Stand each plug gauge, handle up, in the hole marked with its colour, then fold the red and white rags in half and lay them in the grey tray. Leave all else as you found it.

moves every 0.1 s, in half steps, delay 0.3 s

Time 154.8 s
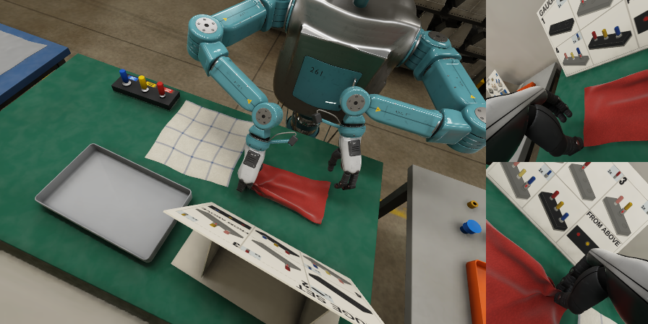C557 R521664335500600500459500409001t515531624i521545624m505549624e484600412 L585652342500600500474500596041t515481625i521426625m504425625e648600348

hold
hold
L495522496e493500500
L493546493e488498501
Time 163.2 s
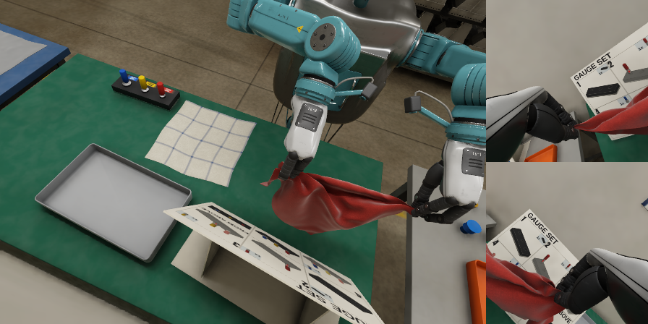C557 R534598309495599486465485408001t515531624i521545624m505549624e512572401 L592598293498599485511515598000t514464626i520450625m504452626e661573354

hold
hold
hold
R500516500502500499500 L500516500502502499500
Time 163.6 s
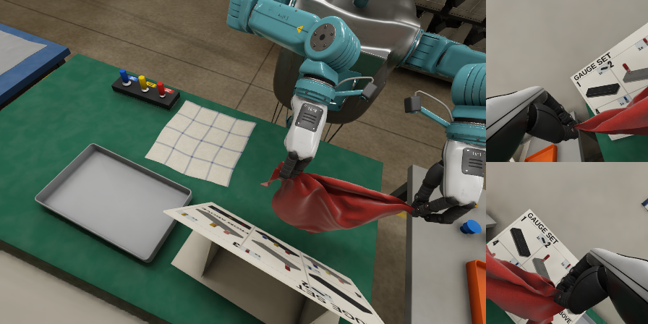C557 R534598309495599486465485408001t515531624i521545624m505549624e512572401 L592598293498599485511515598000t514464626i520450625m504452626e661573355

R501534502 L501534502
R501554504504500499500e483516500 L502554503504502499500e512516496
R503564510506500498500e481516504 L503566510507504500500
R507566527506500498500 L507564527507504500500
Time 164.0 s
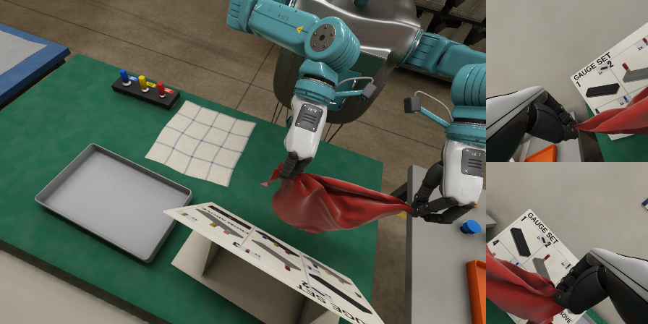C557 R534598309495599486465485408001t515531624i521545624m505549624e511573401 L592598293498599485512515598000t514464626i520450625m504452626e661574354

R510560542506500498500 L512560541507502500500
R513554550508500497500 L513554550507500500500
R513552552508500497500 L514552554507500500500
R514552554508500497500 L516552553509500499500
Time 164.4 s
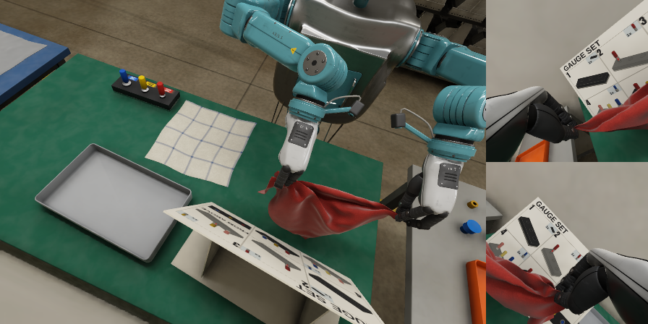C557 R535610311496599489464488407001t515531624i521545624m505549624e507577402 L593610295499599489514511598000t514464626i520450625m504452626e665578353

R514550554508500497500 L516552553508500497500
R514550554508500497500 L514552554508500497500e522514504
R516552553508500497500 L514550554509500499500e521510505
R516552553508500497500 L514550554509500499500
